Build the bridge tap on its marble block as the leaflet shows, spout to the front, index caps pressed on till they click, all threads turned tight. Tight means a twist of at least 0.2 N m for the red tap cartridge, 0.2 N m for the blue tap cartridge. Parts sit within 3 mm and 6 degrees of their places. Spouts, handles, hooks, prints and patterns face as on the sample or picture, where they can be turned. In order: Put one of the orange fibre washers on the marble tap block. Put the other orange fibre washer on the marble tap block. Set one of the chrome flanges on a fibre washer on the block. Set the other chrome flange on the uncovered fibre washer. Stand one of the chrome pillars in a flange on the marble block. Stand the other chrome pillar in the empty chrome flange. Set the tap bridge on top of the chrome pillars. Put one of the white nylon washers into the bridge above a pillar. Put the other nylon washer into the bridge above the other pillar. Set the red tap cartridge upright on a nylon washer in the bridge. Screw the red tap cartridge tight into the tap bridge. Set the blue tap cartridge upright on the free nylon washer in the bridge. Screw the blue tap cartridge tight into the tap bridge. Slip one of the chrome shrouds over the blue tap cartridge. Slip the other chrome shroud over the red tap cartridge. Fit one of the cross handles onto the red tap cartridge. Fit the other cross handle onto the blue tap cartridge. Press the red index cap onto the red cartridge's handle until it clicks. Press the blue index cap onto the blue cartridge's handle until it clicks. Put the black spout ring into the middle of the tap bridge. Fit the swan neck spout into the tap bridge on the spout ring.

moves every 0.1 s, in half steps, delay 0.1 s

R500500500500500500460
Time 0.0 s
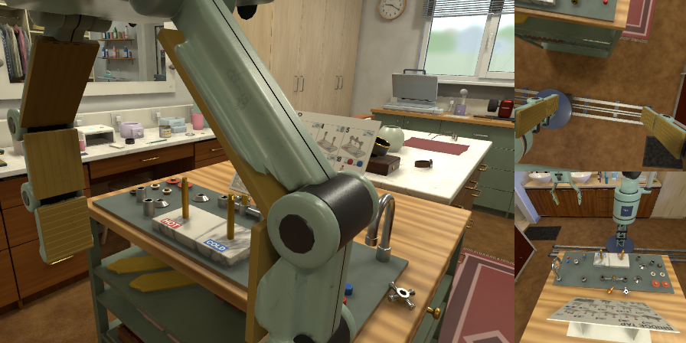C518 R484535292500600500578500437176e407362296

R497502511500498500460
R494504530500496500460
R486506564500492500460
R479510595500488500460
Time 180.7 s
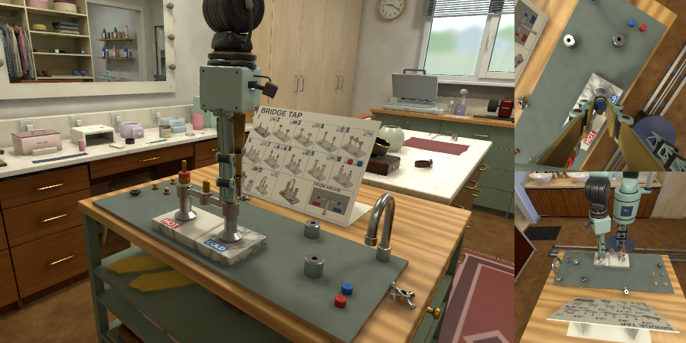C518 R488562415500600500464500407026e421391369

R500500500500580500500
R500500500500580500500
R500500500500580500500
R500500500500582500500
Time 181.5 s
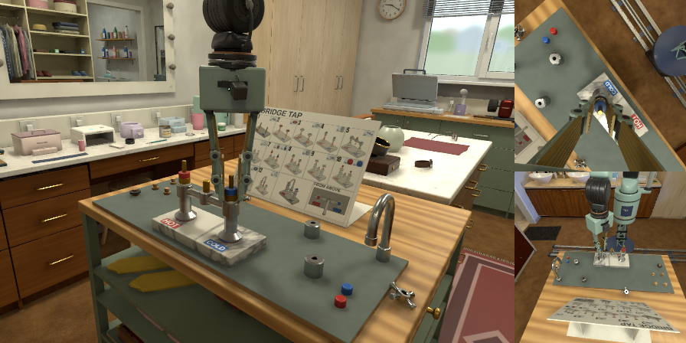C518 R488562415500600500400500496025e421392370

hold
hold
hold
hold
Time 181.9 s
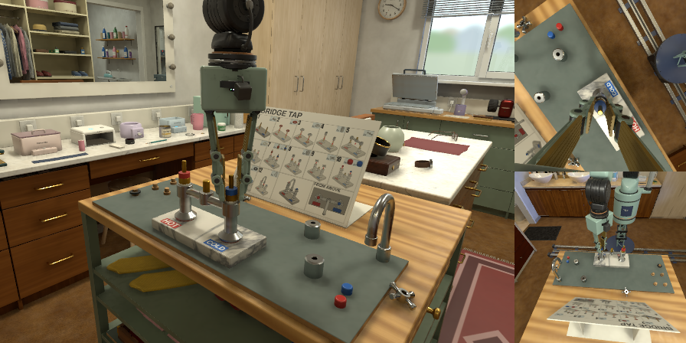C518 R488562415500600500402500482025e421392370

R500500500500524500500
R500500500500548500500
R500500500500558500500
R500500500500556500500
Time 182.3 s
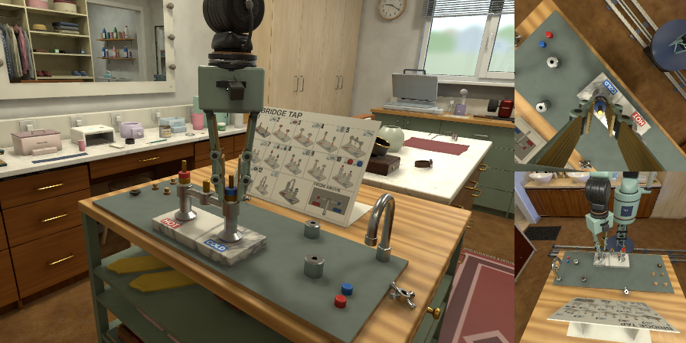C518 R488562415500600500400500503025e421392370

R500500500500548500500
R500500500500540500514
R500500500500524500500
hold
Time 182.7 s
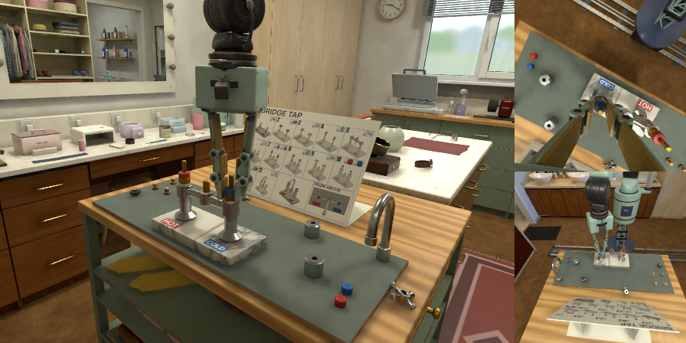C518 R488562415500600500406500533027e421392370

hold
R500500500500502500500
hold
hold
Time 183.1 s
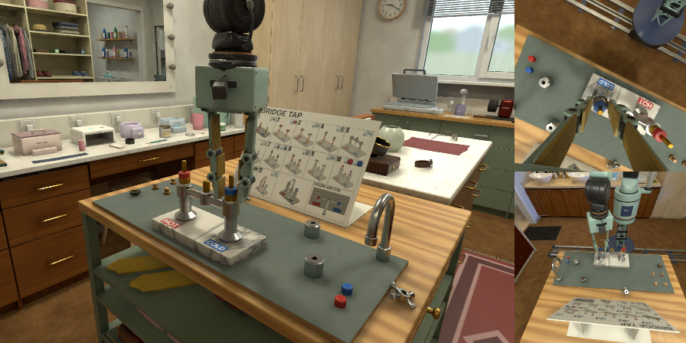C518 R488562415500600500407500536040e421392370

R500482500
R501458499500498500512
R511424494500494500500
R528404485500486500500
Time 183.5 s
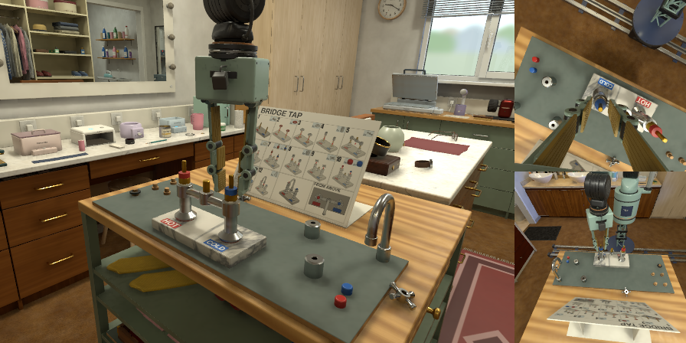C518 R488556415500600500406500535040e419390368

R560412469500472500500
R588440454500460500500
R609478446500454503500
R613504442499454501500
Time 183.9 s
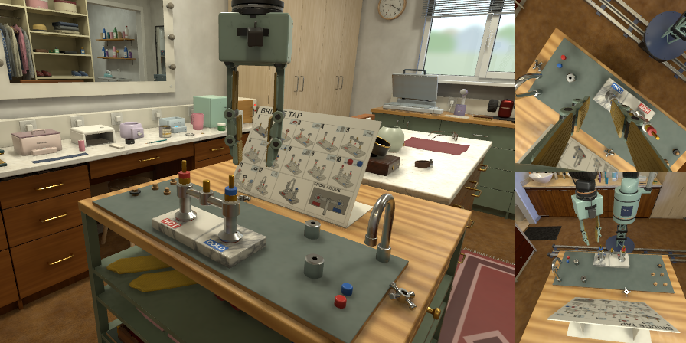C518 R502540408500600500401500513052e418384361

R607536445500452500500
R593566451500452497500
R574592460500460497500
R553600470498468496500
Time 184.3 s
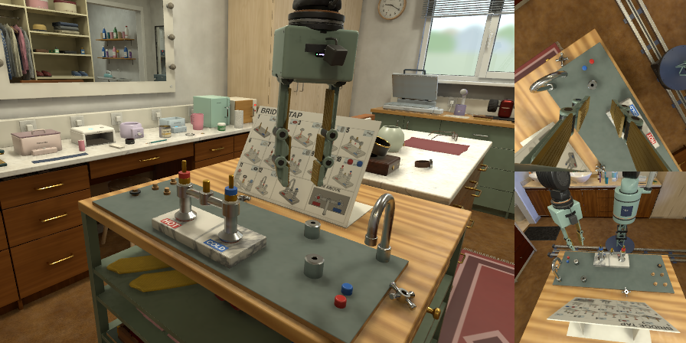C518 R523549397498600500402498479052e434397355

R536598482500478494500
R521588489500486494500
R511582494
R506578497500496497500
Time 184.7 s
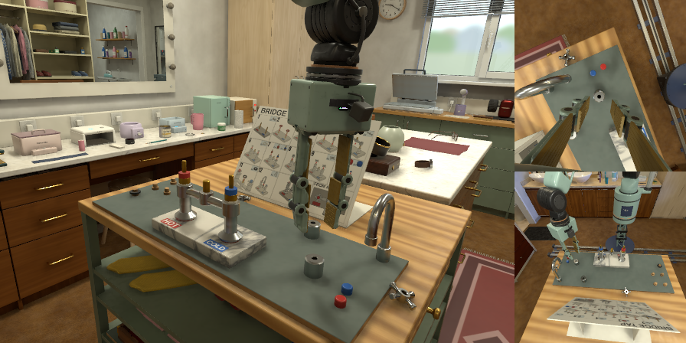C518 R529566394498600500406499466052e445410356

R501560499
R500536500
R500516500
hold
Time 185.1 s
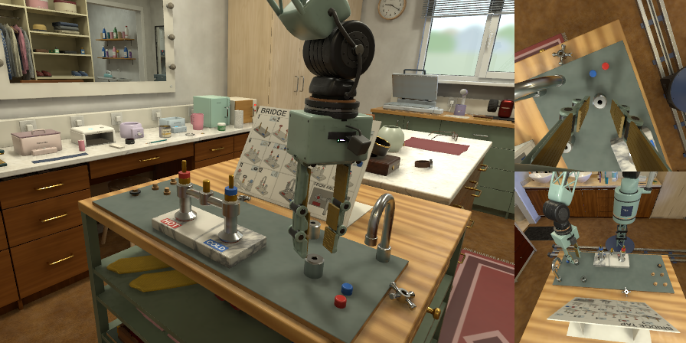C518 R530579394499600500407499464052e449417357

hold
hold
R500510500
R500522500501500499500
